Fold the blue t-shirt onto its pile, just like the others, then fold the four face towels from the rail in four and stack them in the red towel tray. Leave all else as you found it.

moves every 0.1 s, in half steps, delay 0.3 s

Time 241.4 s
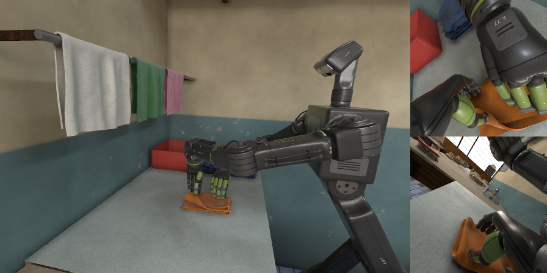C512 R524615458490594467471466411050t515514624i521579625m504579625r488580621l473582610e592577543 L494615465496594466491465407050t514485625i521421625m504420625r487420621l472418609e530551397

L491500467
L488500462500502500500
L489500458
L486498456
L484496457
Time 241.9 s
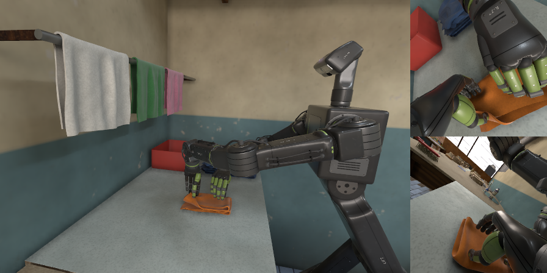C512 R524615458490594467471466411050t515514624i521579625m504579625r488580621l473582610e592577543 L492615458496594466490465407050t514485625i521421625m504420625r487420621l472418609e530550391

L484496457
L484496457m500501500
L485496459
L487496458502498499500
L491490457508492500500
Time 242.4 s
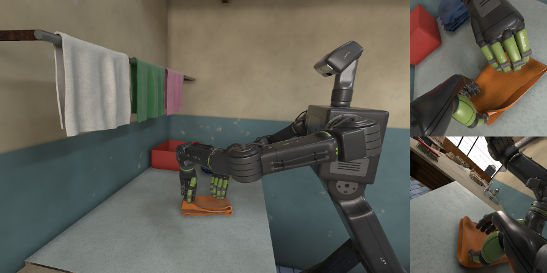C512 R524615458490594467471466411050t515514624i521579625m504579625r488580621l473582610e592577543 L487615447496594466490466407050t515485625i521421625m504420625r487420621l472418609e530551383

L494484456515486500500
L497476457518484499500
L499472459518484499500e513494441
L502470462516482500500
R502498499 L503470464517482502500
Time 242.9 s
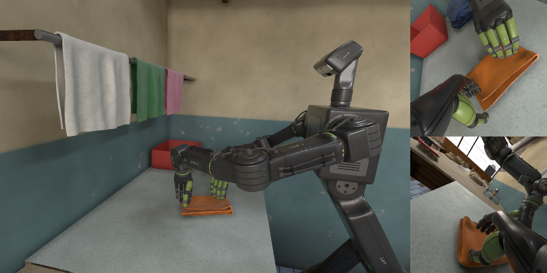C512 R524615458490594467471466411050t515514624i521579625m504579625r488580621l473582610e592577543 L484612435499597475498475403050t514485625i521421625m504421625r487420621l472418609e532551370

L507472465515482502500
L510472466513480503500
L514470467513480503500
L516468467515482502500
L520470468515482502500
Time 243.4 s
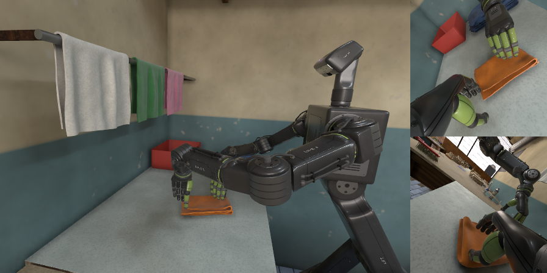C512 R524615457490594467471466411050t515514624i521579625m504579625r488580621l473582610e592577543 L485605426500599490515490402050t514485625i521421625m504421625r487420621l472418609e538549353

L523470471513480503500
L524470473513482503500
L523474477511486503500
L521478484509488502500
L516484490506492500500
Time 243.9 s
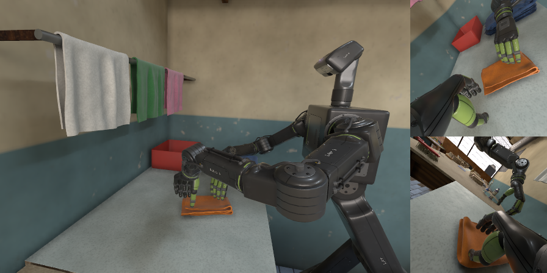C512 R524615457490594467471466411050t515514624i521579625m504579625r488580621l473582610e592577543 L490597418498600503533504406050t514485625i521421625m504421625r487420621l472418609e548547338

L509490495
L504496501500498500500
hold
L502498501500500500500
hold
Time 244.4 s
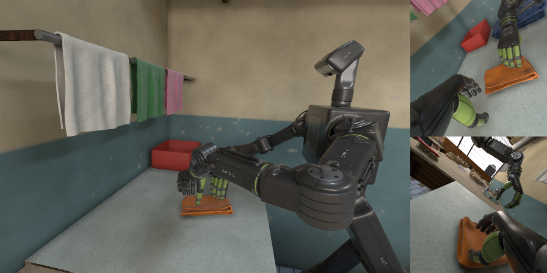C512 R524615457490594467471466411050t515514624i521579625m504579625r488580621l473582610e592577543 L493594415497600508539509408050t514485625i521421625m504421625r487420621l472418609e552546333

R502496501
R499490504498498501500
R494484508496494501500
R489478511495490503500
R483474515495488503500
R476480519492486502500
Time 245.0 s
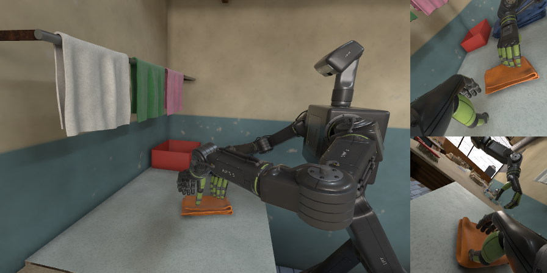C512 R523614458490593466473464410050t515514624i521579625m504579625r488580621l473582610e591577543 L493594415497600508539509408050t514485625i521421625m504421625r487420621l472418609e552546333

R470492520492484500500e472494481
R461498523492484500500e463492471
R454502523492484502500e458492459
R454504521490482503500
R458506520490482503500
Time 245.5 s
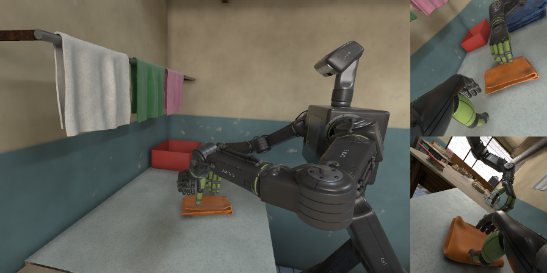C512 R515610463494591458486458410050t515514624i521579625m504579625r488580621l473582610e585576538 L493594415497600508539509408050t514485625i521421625m504421625r487420621l472418609e552546333

R471508514492484500500
R484512509494486500500
R495520503496492501500
R502528499
R505526497
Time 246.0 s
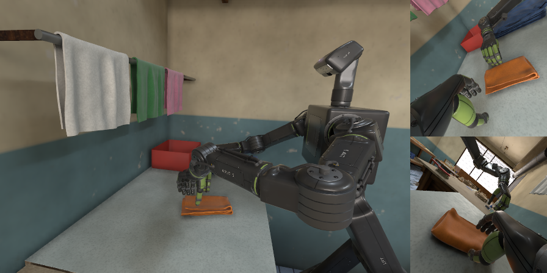C512 R505613466501587450501450413050t515514624i521579625m504579625r488580621l473582610e574572525 L493594415497600508539509408050t514485625i521421625m504421625r487420621l472418609e552546332

R503520497
R504512499
hold
hold
hold
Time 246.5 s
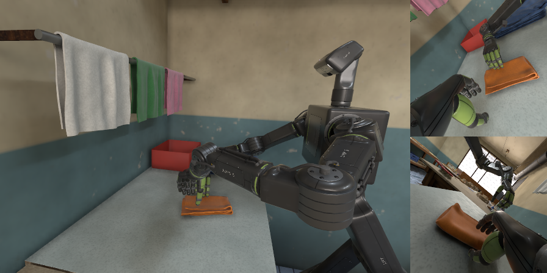C512 R505619465501586450502450414050t515515624i521579625m504579625r488580621l473582610e573573521 L493594415497600508539509408050t514485625i521421625m504421625r487420621l472418609e552546332

hold
R503498503
hold
R503498503t501498500
Rt501498501
hold
Rt501497501
hold
R503498497
R505498495
R504500493
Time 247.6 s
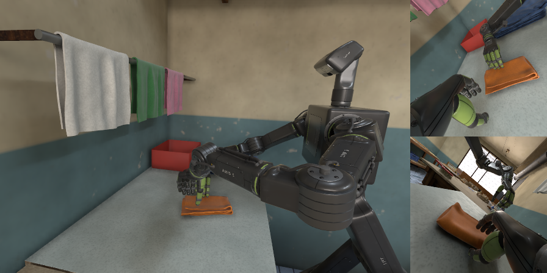C512 R505619466501586450502450414049t515516625i521579625m504579625r488580621l473582610e573573521 L493594415497600508539509408050t514485625i521421625m504421625r487420621l472418609e552546332

R506500490t500498499
R505500488
R503500489
R504498491
hold
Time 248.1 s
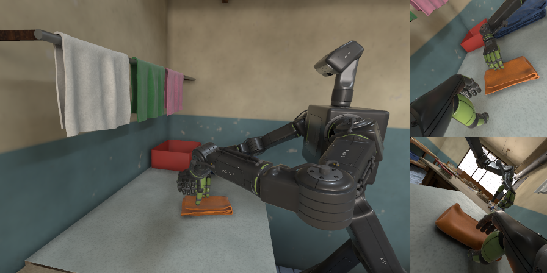C512 R506619464501587450502450413051t515513624i521579625m504579625r488580621l473582610e573574521 L493594415497600508539509408050t514485625i521421625m504421625r487420621l472418609e552546333

Rt500500501
Rt500501500
Rt500501500
hold
Rt500505500i500495500m500495500r500495500l500497500
R502498499
Rt500505500i500495500m500495500r500495500l500497500
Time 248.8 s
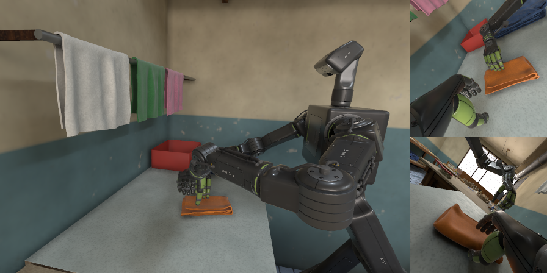C512 R506619463501587450502450413050t515514624i521579625m504579625r488580621l473581610e573574520 L493594415497600508539509408050t514485625i521421625m504421625r487420621l472418609e552546332

Rt500504500i500495500m500495500r500495500l500497500
Rt500504500i500495500m500495500r500495500l500497500
Ri500495500m500495500r500495500l500497500
Rt500504500i500495500m500496500r500495500l500497500
Rt500504500i500495500m500496500r500495500l500497500
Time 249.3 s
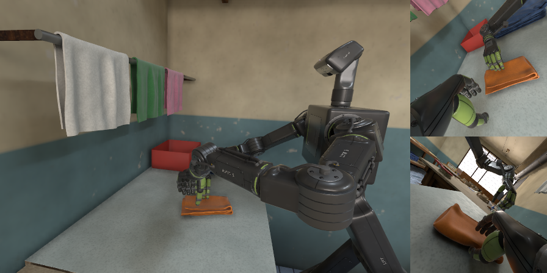C512 R506619463501586450502450414035t515521624i521571625m504570625r488571622l473576610e573574520 L493594415497600508539509408050t514485625i521421625m504421625r487420621l472418609e552546332

Rt499504500i500495500m500496500r500495500l500496500
Rt499504500i500495500m500496500r500495500l500496500
Rt500504500i500495500m500495500r500495500l500496500
Rt500504500i500495500m500495500r500495500l500495500
Rt500505500i500495500m500495500r500495500l500495500
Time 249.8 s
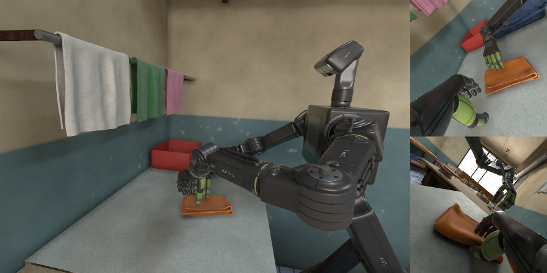C512 R506619463501586450502450414024t515526624i521564625m504565625r488564622l473571610e573574520 L493594415497600508539509408050t514485625i521421625m504421625r487420621l472418609e552546332

Rt500505500i500495500m500495500r500495500l500495500
R504498501t500505500i500494500m500495500r500495500l500494500
R504500501t500505500i500494500m500495500r500495500l500494500
Rt500506500i500493500m500495500r500495500l500494500
R502500501t500507499i500492498m500494499r500495500l500494500
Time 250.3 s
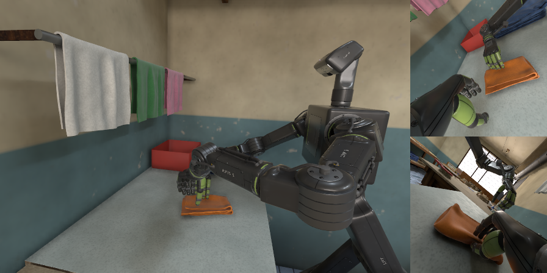C512 R506619463501586450502450414011t515531625i521557626m504557625r488556622l473563610e573574520 L493594415497600508539509408050t514485625i521421625m504421625r487420621l472418609e552546332

R502500501t500503499i500492498m500493499r500494500l500494500
R504500501i500496499m500493499l500494500
R504500501t500505499m500495499l500493499
R502502501t501520494i499490496m501495497
R502502501t503534488i498483493m501492495
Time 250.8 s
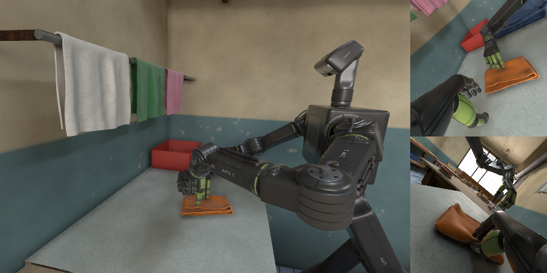C512 R506619463501586450502450414007t515530625i522552626m504552627r487549622l472554610e573574520 L493594415497600508539509408050t514485625i521421625m504421625r487420621l472418609e552546332

R504502501t505542480i497477489m501489493
R504502501
R502502501t506540480i499476489m502487493
R502504501
hold
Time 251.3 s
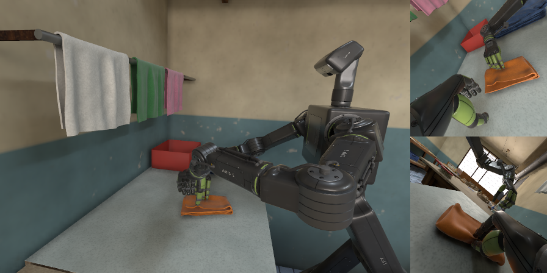C512 R506620463501586450502450414003t514534625i521552626m502552626r487548622l472549609e573574520 L493594415497600508539509408050t514485625i521421625m504421625r487420621l472418609e552546333

R504504499
R504506499
hold
R504506501
hold
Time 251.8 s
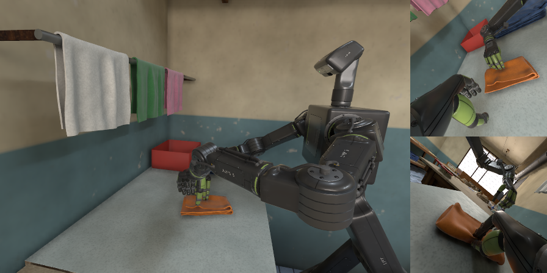C512 R505620463501586449502449414003t515535625i521552626m506553627r487548622l472549609e572574519 L493593415497600508539509408050t514485625i521421625m504421625r487420621l472418609e552546333

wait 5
R505496497
R506484492
R503468489
R503454489e501486518
R504444493500502500500
R508438498498506501500
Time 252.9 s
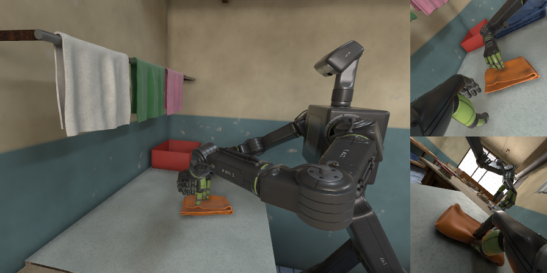C512 R506617461501587450502450414003t515535625i521552626m506553627r487548622l472549609e573574520 L493594415497600508539509408050t514485625i521421625m504421625r487420621l472418609e552546333

R510436506498512501500
R512436513500516500500
R514434521500518500500
R517436526500518500500
R518440530500518500500
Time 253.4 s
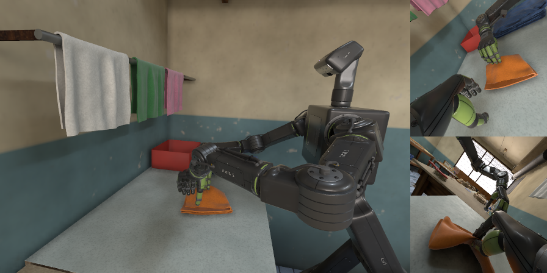C512 R507603461498587450496450413003t515535625i521552626m506553627r487548622l472549609e577572531 L493594415497600508539509408050t514485625i521421625m504421625r487420621l472418609e552546332

R518442535498518501500e528480550
R516448537498518501500
R516454537500520500500
R514462536500522500500
R514466536499524498500
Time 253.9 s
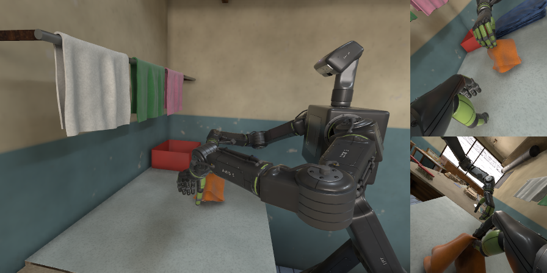C512 R510587469489587451481450415003t514535625i521552626m506553627r487548622l472549609e585568545 L493594415497600508539509408050t514485625i521421625m504421625r487420621l472418609e552546332

R514470536499526498500
R514470538500528500500
R515472540500528500500
R515474541502526499500
R515474541502526499500
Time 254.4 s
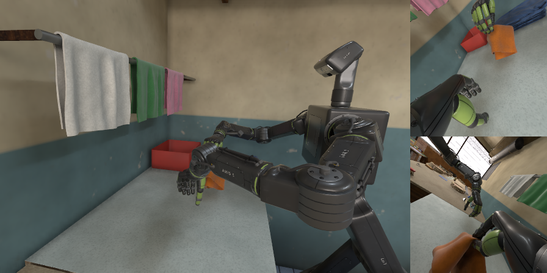C512 R513578479479587455462451422003t514535625i521552626m506553627r487548622l472549609e596563556 L493593415497600508539509408050t514485625i521421625m504421625r487420621l472418609e552546332

R516474543500528500500
R516476545500528500500
R518478545500528500500
R519478547500528500500e544468524
R517480549502526499500e543468522
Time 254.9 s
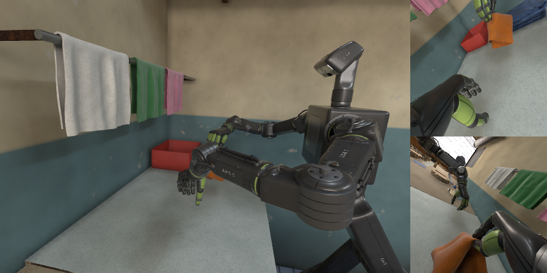C512 R516571491468587463443451434003t513535625i521551626m506554627r487548622l472549609e608556565 L493594415497600508539509408050t514485625i521421625m504421625r487420621l472418609e552546332

R518484551502526499500
R518486551499528498500
R518486553499528498500
R518488553502528499500
R518492551502526499500
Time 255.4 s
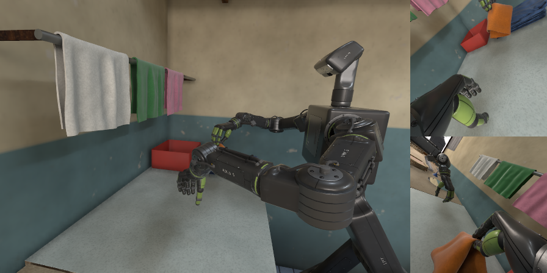C512 R520567505460588473427452451003t512535625i521551626m506554627r487548622l472549609e620548571 L493593415497600508539509408050t514485625i521421625m504421625r487420621l472418609e552546333

R514494546502522499500
R512496536502516499500
R511498524500512500500
R506498513500508500500
hold
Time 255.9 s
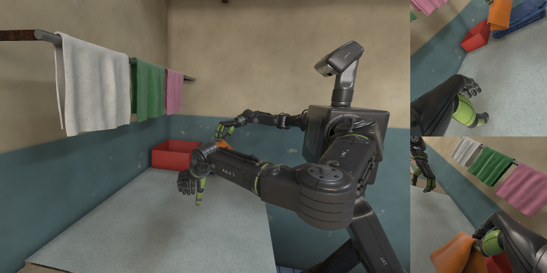C512 R524565519456588484417453469002t511535625i521550626m506554627r487548622l472549609e631544573 L493593415497600508539509408050t514485625i521421625m504421625r487420621l472418609e552546333

hold
R502496499
hold
hold
hold
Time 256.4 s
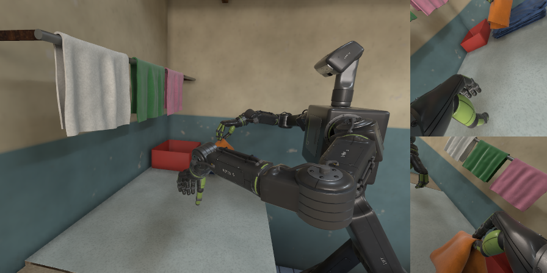C512 R524565521455588486416453473002t511535625i521550626m506554627r487548622l472549609e632543573 L493594415497600508539508408050t514485625i521421625m504421625r487420621l472418609e552546333

hold
hold
hold
hold
hold
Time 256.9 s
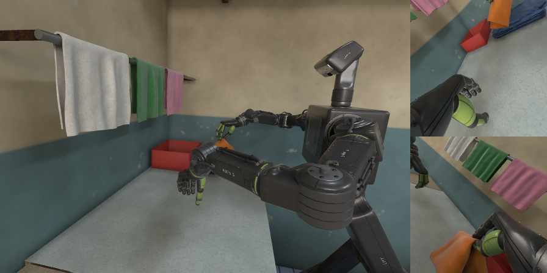C512 R524564521455588486416453473002t511535625i521550626m506554627r487548622l472549609e632543573 L493593416497600508539509408050t514485625i521421625m504421625r487420621l472418609e552546333

hold
hold
hold
hold
hold
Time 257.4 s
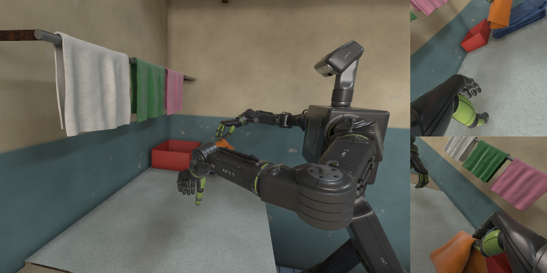C512 R524564521455588486416453473002t511535625i521550626m506554627r487548622l472549609e632543573 L493593415497600508539508408050t514485625i521421625m504421625r487420621l472418609e552546333

hold
hold
hold
hold
hold
hold
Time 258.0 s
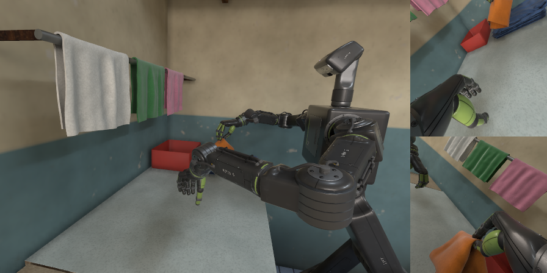C512 R524564521455588486416453473002t511535625i521550626m506554627r487548622l472549609e632543573 L493593415497600508539508408050t514485625i521421625m504421625r487420621l472418609e552546333

R500498500501502496500
R498496501502502491500
R496494501502504485500
R496494501503506481500
R492494502504508478500
R491494505504508476500
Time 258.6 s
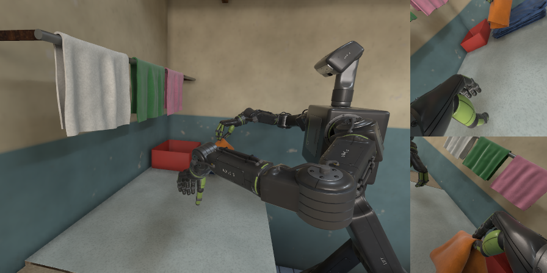C512 R524564522461591487413459474002t511535625i521550626m506554627r487548622l472549609e629544572 L493593415497600508539508408050t514485625i521421625m504421625r487420621l472418609e552546333

R493494504503508474500
R493494504503508474500
R492494502505508474500
R492496502505508474500
R493494504504508476500
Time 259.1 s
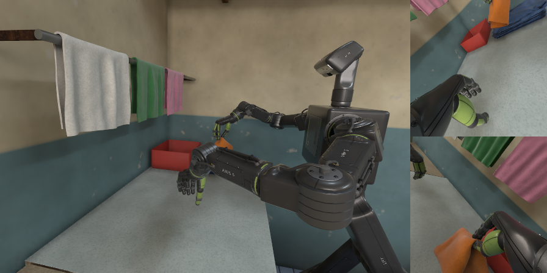C512 R522564523482598492404481480002t510534625i521549625m506554627r487548622l472549609e616544570 L493593416497600508539508408050t514485625i521421625m504421625r487420621l472418609e552546333

R493494504504508476500
R491496505505508474500
R491496505505508474500
R493496504505508474500
R493496504503508474500t510540480
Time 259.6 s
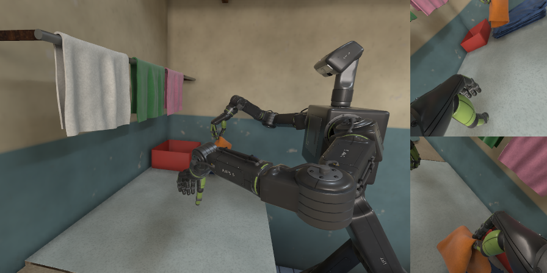C512 R520563525509600498401508487002t510534625i521549625m506553627r487548622l472549609e602542566 L493593415497600508539509408050t514485625i521421625m504421625r487420621l472418609e552546333

R491496505504508476500
R493494504506508476500
R493494504504508476500
R495498503503506479500
R497498503504504484500
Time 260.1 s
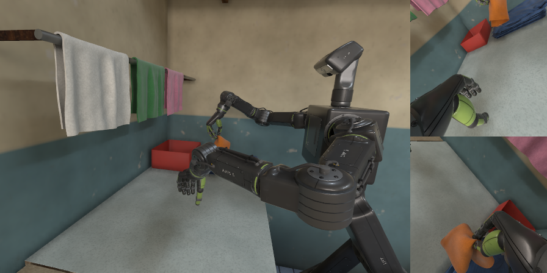C512 R518562526530596500405530495002t509534625i521548625m506553627r487548622l472549609e590537560 L493594415497600508539509408050t514485625i521421625m504421625r487420621l472418609e552546332

R499498502503504489500
R501496502
hold
hold
hold
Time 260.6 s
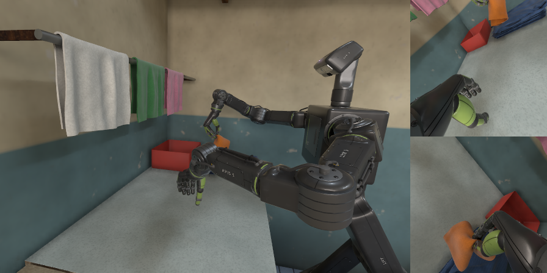C512 R517562527542591500409542500001t509534625i521548625m506553626r487548622l472549609e584535556 L493594415497600508539509408050t514485625i521421625m504421625r487420621l472418609e552546332

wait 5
R504502499500496500500
R505504497501490498500e502498499
R509508494501484498500
R510510491500478500500
R511516489499474498500
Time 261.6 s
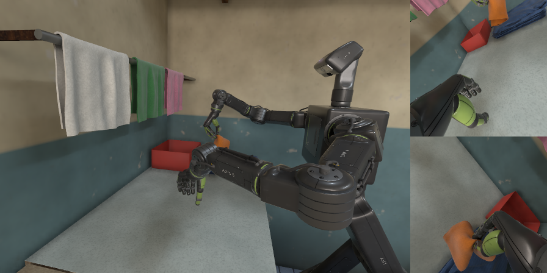C512 R518563527543590502410543497001t509534625i521548625m506553626r487548622l472549609e584535556 L493593415497600508539509408050t514485625i521421625m504421625r487420621l472418609e552546332

R511514487499472498500
R512518484501472498500
R512518484501472498500
R510520483499472498500
R508520483500472500500
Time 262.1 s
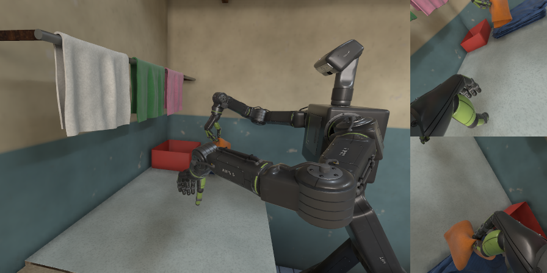C512 R520567524542590513414544476002t510534625i521548625m506553626r487547622l472549609e585537556 L493594415497600508539509408050t514485625i521421625m504421625r487420621l472418609e552545332

R509522481500472500500
R509520481501472498500
R507522481501472498500
R507524481499472498500
R507524481499472498500
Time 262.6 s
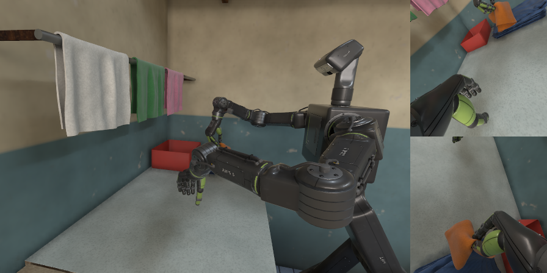C512 R522573519539589524424545454002t511534625i521549625m506553626r487547622l472549609e584540555 L493593415497600508539509408050t514485625i521421625m504421625r487420621l472418609e552545332

R507522480502472499500
R507524480502472499500
R507526480501472498500
R507528480501472498500e492508492
R506530478502472499500
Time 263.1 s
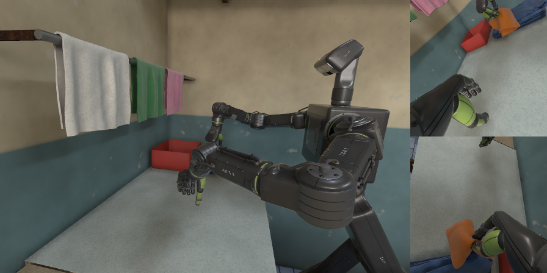C512 R523581514532588534439547436002t512534625i521549625m506553626r487547622l472549609e582544553 L493594415497600508539509408050t514485625i521421625m504421625r487420621l472418609e552545332

R504532476502472499500
R503532474502472499500
R503534472502472499500
R500532471502474499500
R498528469502476499500
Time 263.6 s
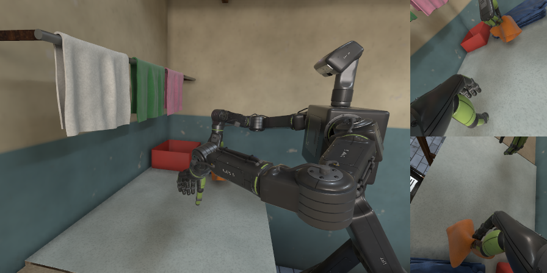C512 R523589508523587543459549423002t512534625i521549625m506552626r487547622l472549609e580547550 L493593415497600508539509408050t514485625i521421625m504421625r487420621l472418609e552546332

R498524468502480499500
R496520462502486499500
R492516456502492499500
R489514451502496499500
R488516449502496499500
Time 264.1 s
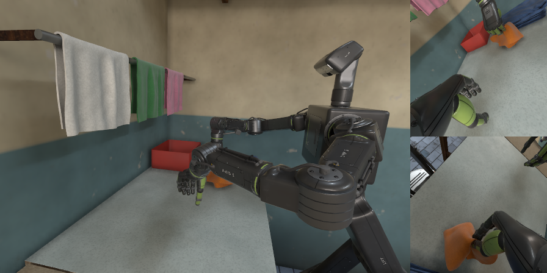C512 R522597499514586549476551417002t513534625i521549625m506552626r487547622l472549609e575551544 L493594415497600508539509408050t514485625i521421625m504421625r487420621l472418609e552546332

R488516449502496499500
R488516449502496499500
R491518451502498501500
R492520455504500501500
R491522457504500499500
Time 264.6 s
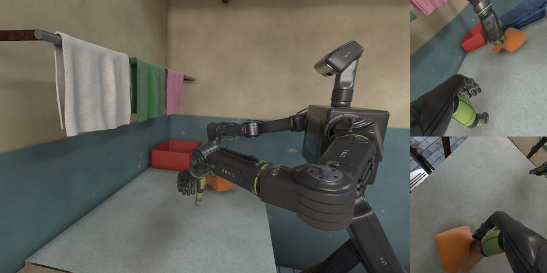C512 R518602485513585551480553418002t513534625i521549625m506552626r487547622l472549609e568553532 L493594415497600508539509408050t514485625i521421625m504421625r487420621l472418609e552546332

R490522455504498499500
R491522459504498501500e481500453
R493520465504500501500
R495514474
R499510482
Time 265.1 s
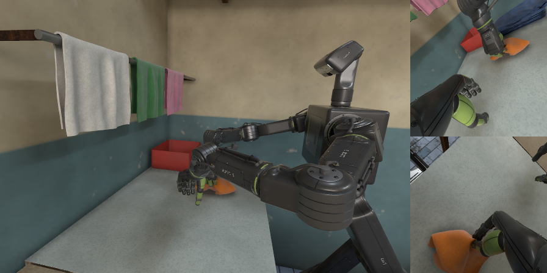C512 R515609472513583555480556420002t513534625i521549625m506552626r487547622l472549609e563555520 L493594415497600508539509408050t514485625i521421625m504421625r487420621l472418609e552546332

R500504492500500500500
hold
hold
hold
hold
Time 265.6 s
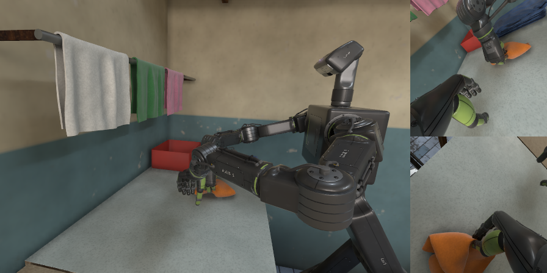C512 R514611468514582556480557420002t513534625i521549625m506552626r487547622l472549609e562555515 L493594415497600508539509408050t514485625i521421625m504421625r487420621l472418609e552546333

R501500498502500499500
R500504492506500498500
R496508486508498498500
R495510483510498497500
R495512481512500499500
R495514481514500498500
R495514481512500497500
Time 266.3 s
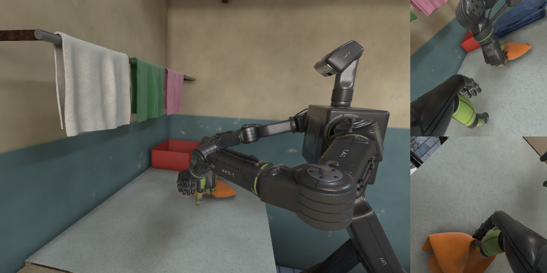C512 R513613466515579559481561423002t513534625i521549625m506552626r487547622l472549609e560555508 L493594415497600508539509408050t514485625i521421625m504421625r487420621l472418609e552546333

R495512483510500497500
R498510486508498500500
R500506492506498500500
R501502496
hold
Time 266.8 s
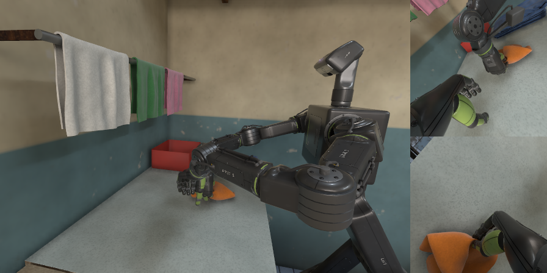C512 R510617461517572567483569430002t513534625i521549625m506552626r487547622l472549609e559555495 L493594415497600508539509408050t514485625i521421625m504421625r487420621l472418609e552546333

hold
hold
Rt506536483i498483492m499491495r500502500l500502501
Rt504518493i500501500m498503498r500507500l498511502
Rt502494499i500519502m498518501r498526502l499522501
Rt502484500i499518500m499520500r499525500l500523500
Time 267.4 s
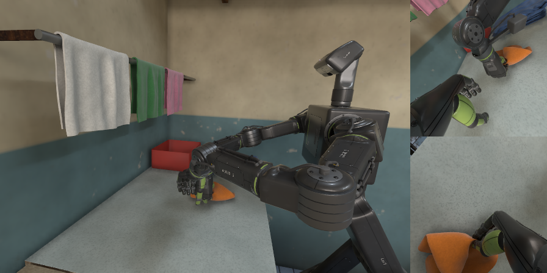C512 R510618460516571569483571431002t513534625i521549625m506552626r487548622l472549609e559555494 L493594415497600508539509408050t514485625i521421625m504421625r487420621l472418609e552546333

Rt502480501i499521498m499518499r501518499l502515499
Rt500488500i500512498m500508499l502508499
Rt500497500i500506500
Rm500499500
Ri500499500
